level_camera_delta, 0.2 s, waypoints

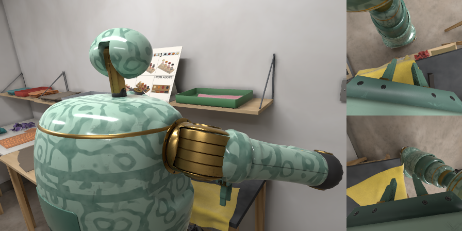R 141 535 697, -16 97 -19, -50 -25 -83, 42. L -28 537 792, -18 97 -18, -40 10 91, 40. Base. Camera 613, -2 28 96, 100 9 0

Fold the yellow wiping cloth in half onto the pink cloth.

R503499511504501496500 L505499513502517493504 B500500500
